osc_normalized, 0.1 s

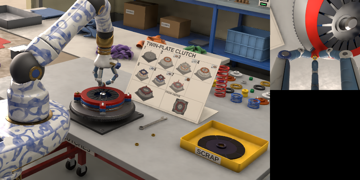R 568 147 104, -1 0 -100, -84 54 1, 24, tips 0 -20 133, 17 10 133, -17 10 133. Base. Camera -734 -1134 822, 71 60 -37, 66 -75 6

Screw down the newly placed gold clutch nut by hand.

[-0.002, 0.001, -0.002, 0.000, -0.002, 0.351, 0.79, 0.000, 0.000, 0.000, 0.000, 0.000, 0.000, 0.000, 0.000, 0.000, 0.000, 0.000, 0.000]
